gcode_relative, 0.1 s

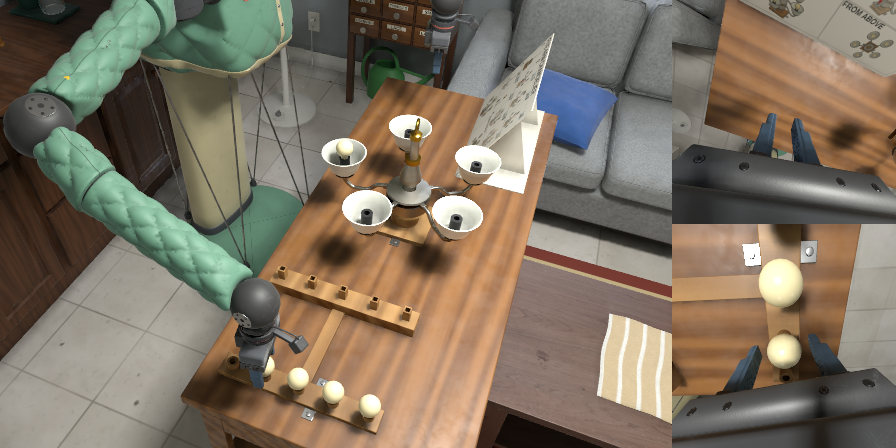R 694 -768 55, 0 0 -100, 34 -94 0, 66. L 591 235 192, 0 0 -100, 34 -94 0, 23. Camera 1131 -1228 1101, -36 60 -72, 85 52 1

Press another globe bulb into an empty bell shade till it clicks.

T1 G91 G1 X0.0 Y0.0 Z0.0 A0.0 B0.0 C0.0 S25.6
